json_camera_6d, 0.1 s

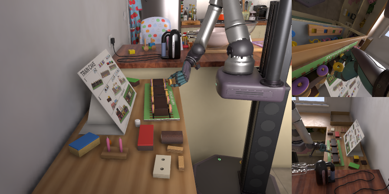R 142 -82 1219, -88 43 19, 23 76 -61, 21, tips 16 20 125, 15 69 125, 6 44 68, -10 41 61, -21 40 55. Base. Camera 494, -4 -91 -40
{"arm": {"position": [0.142, -0.082, 1.219], "rotation": [0.407, 0.495, 0.767, 0.230, 0.757, -0.611], "gripper": 0.021, "thumb": [0.016, 0.020, 0.125], "index": [0.015, 0.069, 0.125], "middle": [0.006, 0.044, 0.068], "ring": [-0.010, 0.041, 0.061], "little": [-0.021, 0.040, 0.055]}, "base": [0.000, 0.000, 0.000]}

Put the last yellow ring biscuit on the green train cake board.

{"arm": {"position": [0.146, -0.058, 1.218], "rotation": [0.501, 0.606, 0.619, 0.090, 0.674, -0.733], "gripper": 0.006, "thumb": [0.016, 0.024, 0.124], "index": [0.016, 0.065, 0.124], "middle": [0.006, 0.044, 0.068], "ring": [-0.010, 0.041, 0.062], "little": [-0.021, 0.040, 0.056]}, "base": [0.000, 0.000, 0.000]}
